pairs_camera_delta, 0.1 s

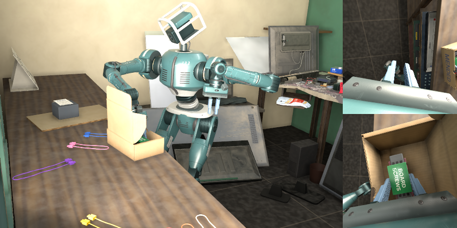R -151 114 1760, 21 98 2, -78 17 -60, 49. L 199 -12 1773, -10 97 20, -99 -7 -14, 22. Base. Camera 1516, 3 -95 -31

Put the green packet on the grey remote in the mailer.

R: position x=+0 y=+0 z=+0 grip=+14 | base forward=+0 left=+0 turn_left=+0.0
